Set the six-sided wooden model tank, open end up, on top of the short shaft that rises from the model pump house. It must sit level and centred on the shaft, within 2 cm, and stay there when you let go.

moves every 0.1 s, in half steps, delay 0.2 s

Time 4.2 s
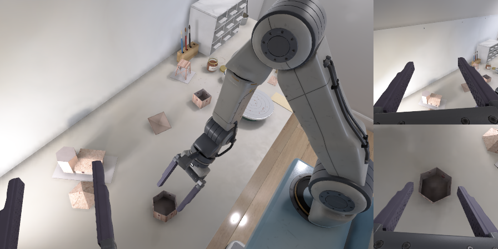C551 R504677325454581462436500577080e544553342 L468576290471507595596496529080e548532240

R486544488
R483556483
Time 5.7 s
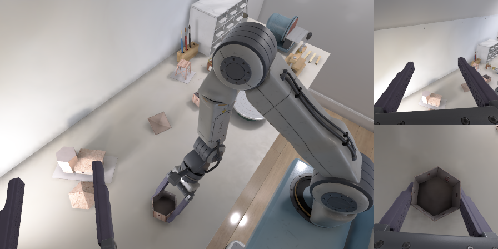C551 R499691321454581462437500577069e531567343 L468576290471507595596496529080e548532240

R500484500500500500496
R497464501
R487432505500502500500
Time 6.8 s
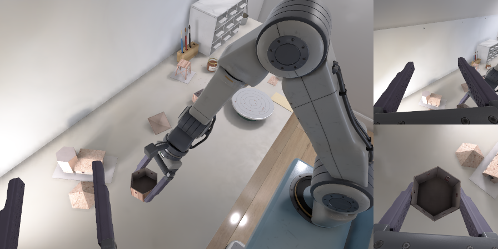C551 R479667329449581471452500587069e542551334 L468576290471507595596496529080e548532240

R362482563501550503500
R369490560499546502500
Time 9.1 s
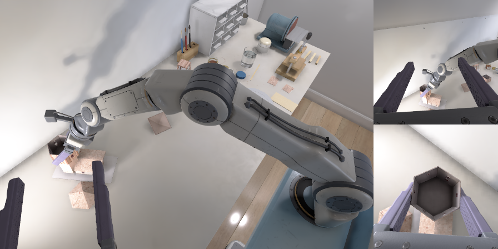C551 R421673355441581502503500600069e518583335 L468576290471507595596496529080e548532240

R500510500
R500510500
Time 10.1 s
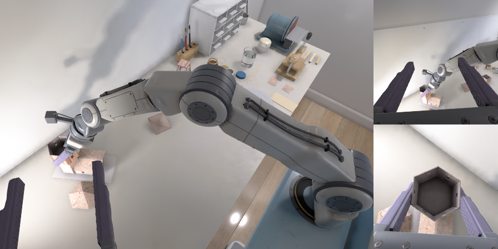C551 R421674355441581502503500600069e518584335 L468576290471507595596496529080e548532240

R503498499
R507488500
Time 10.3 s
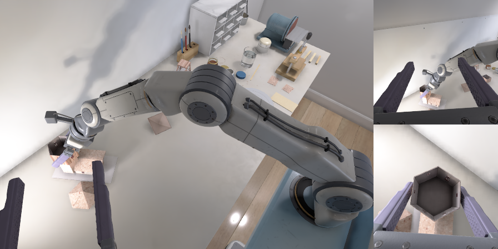C551 R421674355441581502503500600080e518584335 L468576290471507595596496529080e548532240

R514474500
R530450499
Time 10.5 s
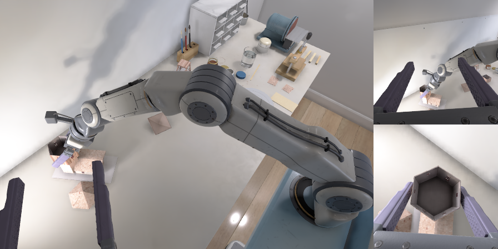C551 R421674355441581502503500600080e518583335 L468576290471507595596496529080e548532240

R546426497
R560408498
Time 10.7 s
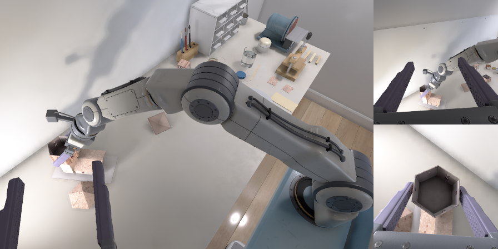C551 R423671355441581502503500600080e519580335 L468576290471507595596496529080e548532240

R570400497
R574402498
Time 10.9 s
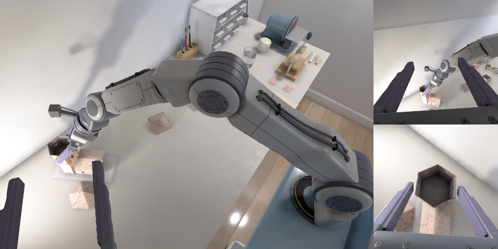C551 R427663355441580502503500600080e523572335 L468576290471507595596496529080e548532240

R576410496
R566428497
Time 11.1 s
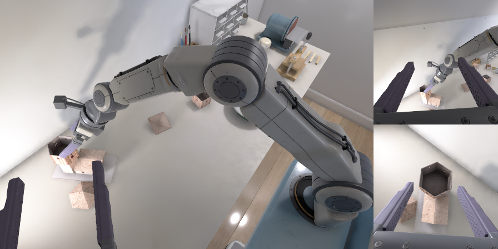C551 R433655355441580502503500600080e529564334 L468576290471507595596496529080e548532240

R550450498
R530472499
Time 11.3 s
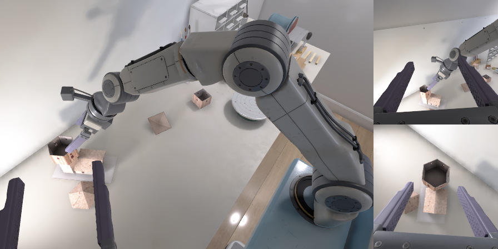C551 R439648355441580502503500600080e535557333 L468576290471507595596496529080e548532240

hold
hold
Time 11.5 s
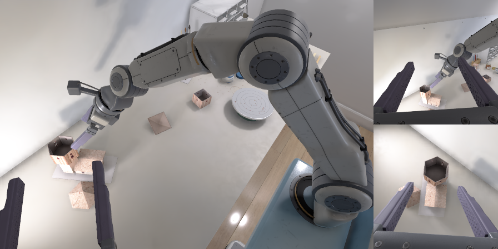C551 R442645354441581502503500600080e538554332 L468576290471507595596496529080e548532240

hold
hold
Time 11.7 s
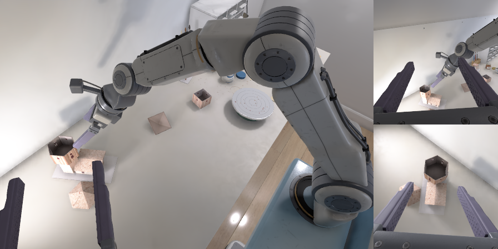C551 R443645354441581502503500600080e538554332 L468576290471507595596496529080e548532240

hold
hold
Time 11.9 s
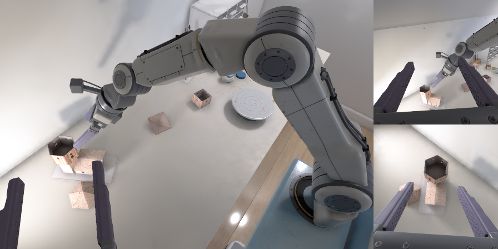C551 R443645354441581502503500600080e538554332 L468576290471507595596496529080e548532240

hold
hold
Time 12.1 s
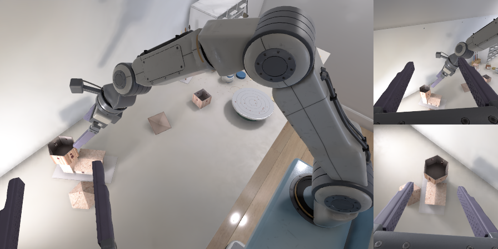C551 R443645354441581502503500600080e538554332 L468576290471507595596496529080e548532240

hold
hold
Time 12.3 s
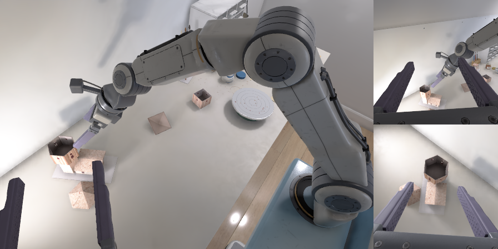C551 R443645354441581502503500600080e538554332 L468576290471507595596496529080e548532240

hold
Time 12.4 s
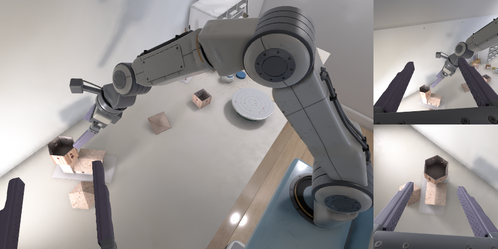C551 R443645354441581502503500600080e538554332 L468576290471507595596496529080e548532240

hold
hold
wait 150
done
